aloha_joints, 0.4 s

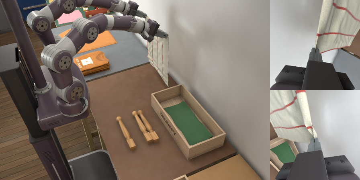R joints -28 -3 63 54 -69 25 -8, 614 2 1241, 86 0 -51, 51 0 86, 3. L joints 14 -16 75 56 58 14 -154, 612 276 1238, 86 0 -52, -52 0 -86, 3. Torso joints 803. Base. Camera 67 -1070 1923, 24 71 -66, 93 -37 -6
[0.238, -0.288, 1.303, 0.977, 1.004, 0.246, -2.682, 0.03, -0.485, -0.058, 1.102, 0.950, -1.212, 0.439, -0.132, 0.03, 0.803, 0.000, 0.000, 0.000]

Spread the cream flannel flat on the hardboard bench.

[0.236, -0.294, 1.307, 0.966, 1.010, 0.242, -2.680, 0.00, -0.485, -0.065, 1.105, 0.939, -1.229, 0.443, -0.125, 0.01, 0.803, 0.000, 0.000, 0.000]
